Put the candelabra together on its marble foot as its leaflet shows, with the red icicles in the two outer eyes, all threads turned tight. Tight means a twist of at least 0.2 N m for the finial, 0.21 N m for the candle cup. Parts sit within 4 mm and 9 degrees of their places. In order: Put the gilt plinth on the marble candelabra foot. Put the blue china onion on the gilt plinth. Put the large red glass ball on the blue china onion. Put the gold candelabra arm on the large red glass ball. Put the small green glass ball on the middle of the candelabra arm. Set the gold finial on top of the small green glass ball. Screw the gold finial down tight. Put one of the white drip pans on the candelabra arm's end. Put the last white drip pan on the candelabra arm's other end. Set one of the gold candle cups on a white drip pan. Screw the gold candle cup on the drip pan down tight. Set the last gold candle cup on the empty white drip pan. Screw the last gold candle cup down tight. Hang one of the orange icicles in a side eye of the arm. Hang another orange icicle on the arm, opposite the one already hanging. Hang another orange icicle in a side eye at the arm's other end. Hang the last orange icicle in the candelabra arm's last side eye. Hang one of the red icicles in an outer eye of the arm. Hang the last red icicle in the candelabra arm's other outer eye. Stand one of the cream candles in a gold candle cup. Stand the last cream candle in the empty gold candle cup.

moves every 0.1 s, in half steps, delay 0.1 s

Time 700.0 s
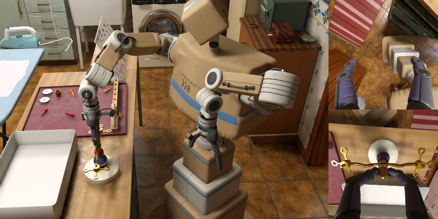C536 R429729516500600500495500400019t500482645i500517646e453649566 L532716477500600500440500580126t500575646i500426647e574627446

R501496504500608500500e503502496
R501498504500610502500e502502498
R501498504500608502500
R501498504500600500500t500512495i500483493
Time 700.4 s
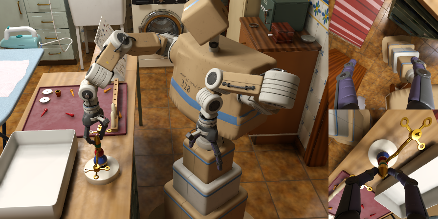C536 R429729516500600500426500432019t500481646i500517646e453649566 L532716477500600500440500580126t500575646i500426647e575627446

R501498504500566500500t500504499i500494498
R501498506500526500500t500499500i500501500
Rt500497500i500504500
R503498506t500497500i500505500
